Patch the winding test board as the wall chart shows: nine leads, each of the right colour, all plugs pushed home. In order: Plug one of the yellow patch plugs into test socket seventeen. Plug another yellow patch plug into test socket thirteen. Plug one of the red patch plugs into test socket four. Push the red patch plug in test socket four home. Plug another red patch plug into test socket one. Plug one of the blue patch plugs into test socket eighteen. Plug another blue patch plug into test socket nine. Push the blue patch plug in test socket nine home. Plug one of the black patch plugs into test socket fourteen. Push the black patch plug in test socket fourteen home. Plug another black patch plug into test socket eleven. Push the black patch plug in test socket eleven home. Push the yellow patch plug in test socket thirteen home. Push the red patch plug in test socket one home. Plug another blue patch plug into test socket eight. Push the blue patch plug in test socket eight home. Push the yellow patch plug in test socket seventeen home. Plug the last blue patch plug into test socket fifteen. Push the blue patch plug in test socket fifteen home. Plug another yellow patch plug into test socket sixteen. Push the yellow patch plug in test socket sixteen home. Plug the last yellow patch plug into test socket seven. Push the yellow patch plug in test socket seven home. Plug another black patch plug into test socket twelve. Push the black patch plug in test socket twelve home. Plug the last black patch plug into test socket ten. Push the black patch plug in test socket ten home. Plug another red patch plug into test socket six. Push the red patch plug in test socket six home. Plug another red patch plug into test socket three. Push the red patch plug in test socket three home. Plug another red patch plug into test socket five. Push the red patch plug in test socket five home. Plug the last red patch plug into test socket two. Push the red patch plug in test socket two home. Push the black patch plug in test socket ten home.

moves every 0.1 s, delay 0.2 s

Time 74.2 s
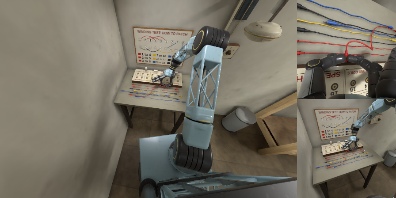C554 R541682426463585462407466514002t500486658i530626655m500511661r470626655e571548364

R503496507512504500500
R502497505511504500500
R502498505509504500500
R502499504506502500500
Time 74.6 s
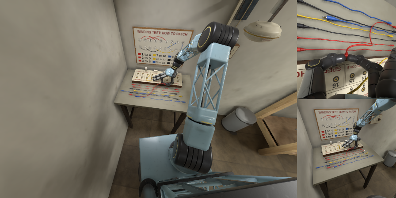C554 R542680429460588476408462514003t500485659i530626655m500511662r470626655e574541358

hold
hold
hold
hold
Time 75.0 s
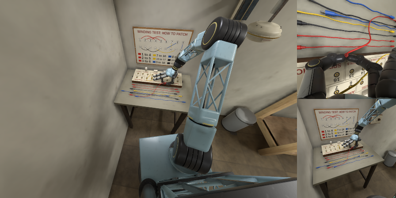C554 R543680430460590483409462514003t500485659i530626655m500511662r470626655e574539356

hold
hold
hold
hold
